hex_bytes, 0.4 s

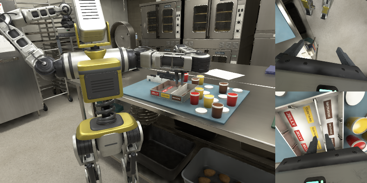R 247 370 1084, 0 100 0, 78 0 -63, 26. L -378 118 1025, 0 100 0, -96 0 -29, 110. Base. Camera 465, -2 36 93, 100 6 0

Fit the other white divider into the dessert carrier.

9F847379880180C28FC2F800800800800800800000800800800
